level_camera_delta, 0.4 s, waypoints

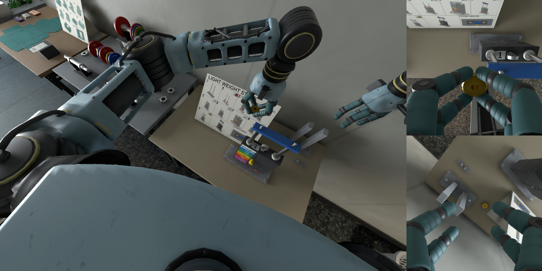R 498 391 254, 0 100 0, -98 0 -18, 44, tips 18 -30 131, 19 30 131, -19 30 131, -19 -30 131. L 171 365 280, -1 100 0, 83 1 -56, 2, tips 19 9 129, 19 -9 129, -19 -9 129, -19 10 129. Base. Camera 783, 0 90 44, 100 0 0

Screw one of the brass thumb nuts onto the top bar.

R500500500500500500501t500500500m500500500r500500499 L536497463500500499498t499493497i500514493m500514494r500485493 B500500500
